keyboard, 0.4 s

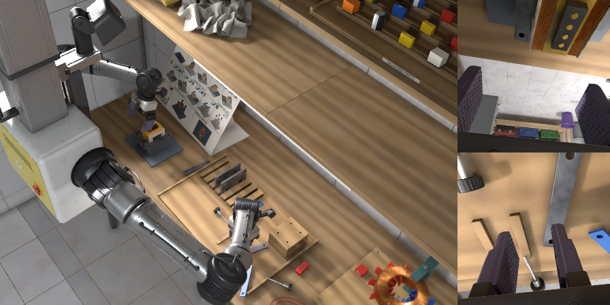R 95 1485 944, -1 100 2, 63 2 -77, 36. L -285 1395 1402, -26 94 -22, 64 0 -77, 94. Base. Camera 1544, 3 74 67, 100 -3 0

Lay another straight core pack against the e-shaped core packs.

R> d9 f1 s17 k1 e13
